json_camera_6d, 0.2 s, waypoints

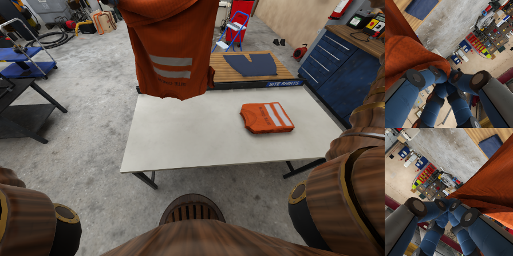R 126 -575 450, -10 -50 86, -99 9 -6, 0, tips 0 -10 179, 7 0 183, -1 10 181, -12 2 181. L -292 -510 471, -9 -50 86, -99 8 -6, 3, tips 0 10 180, 14 -2 181, -1 -13 183, -6 -1 182. Base. Head -5 55. Camera 835, 0 -57 -82
{"right": {"position": [0.126, -0.575, 0.450], "rotation": [0.047, 0.863, 0.504, -0.994, 0.088, -0.059], "gripper": 0.000, "thumb": [0.000, -0.010, 0.179], "index": [0.007, 0.000, 0.183], "middle": [-0.001, 0.010, 0.181], "ring": [-0.012, 0.002, 0.181]}, "left": {"position": [-0.292, -0.510, 0.471], "rotation": [0.044, 0.865, 0.500, -0.995, 0.084, -0.058], "gripper": 0.003, "thumb": [0.000, 0.010, 0.180], "index": [0.014, -0.002, 0.181], "middle": [-0.001, -0.013, 0.183], "ring": [-0.006, -0.001, 0.182]}, "base": [0.000, 0.000, 0.000], "head": [-0.087, 0.958]}

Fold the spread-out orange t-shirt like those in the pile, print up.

{"right": {"position": [0.132, -0.584, 0.452], "rotation": [0.045, 0.865, 0.499, -0.995, 0.086, -0.059], "gripper": 0.000, "thumb": [0.000, 0.022, 0.155], "index": [-0.043, 0.000, 0.141], "middle": [0.000, -0.036, 0.141], "ring": [0.036, 0.000, 0.141]}, "left": {"position": [-0.301, -0.510, 0.483], "rotation": [0.043, 0.864, 0.501, -0.995, 0.083, -0.059], "gripper": 0.000, "thumb": [0.000, -0.024, 0.155], "index": [-0.033, 0.000, 0.143], "middle": [0.000, 0.038, 0.139], "ring": [0.044, 0.000, 0.141]}, "base": [0.000, 0.000, 0.000], "head": [-0.089, 0.959]}
